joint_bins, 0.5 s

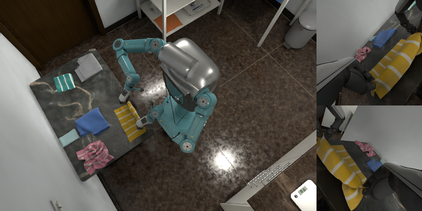R joints 70 53 -76 136 27 -81 72, 466 -162 827, 9 1 -100, 98 15 9, 0, tips 15 36 124, 21 51 126, 4 50 125. L joints 59 27 -66 127 18 -97 64, 471 57 828, 8 -1 -100, -98 18 -8, 0, tips 15 -37 124, 21 -50 125, 4 -49 124. Torso joints 208. Base. Camera 620 533 2409, -19 -31 -93, -81 59 -3

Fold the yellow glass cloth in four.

115 125 123 126 83 128 146 0 128 128 128 128 128 128 128 128 128 125 140 121 120 103 167 126 0 128 128 128 128 128 128 128 128 128 128 128 128 128
